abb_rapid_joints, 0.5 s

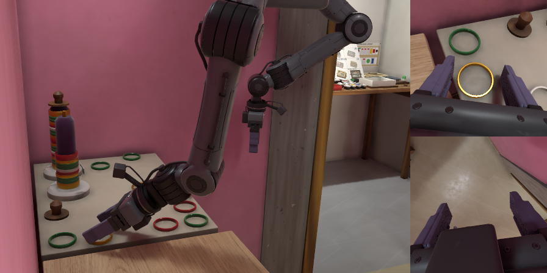R joints -55 9 -12 118 10 -63 6, 80 -215 39, 0 0 -100, 0 -100 0, 94. L joints 20 58 -100 76 46 -16 -98, 388 443 28, 82 0 -57, 0 -100 0, 72. Torso joints 616. Base. Camera 28 1309 519, 14 -95 -29, -99 -16 3
T_ROB_R: MoveAbsJ [-54.7,9.4,-12.4,118.0,10.5,-62.6,5.5], vmax, fine, tool0;
T_ROB_R: g_MoveTo 94.0;
T_ROB_L: MoveAbsJ [19.8,58.3,-99.9,75.9,45.6,-15.9,-98.2], vmax, fine, tool0;
T_ROB_L: g_MoveTo 72.1;
Set_torso [615.5];
Set_base [0.0,0.0,0.0];

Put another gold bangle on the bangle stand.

T_ROB_R: MoveAbsJ [-54.7,9.4,-12.4,118.1,10.4,-62.6,5.5], vmax, fine, tool0;
T_ROB_L: MoveAbsJ [19.2,56.7,-99.7,73.6,45.7,-15.7,-98.0], vmax, fine, tool0;
T_ROB_L: g_MoveTo 54.1;
Set_base [-0.1,0.1,0.0];
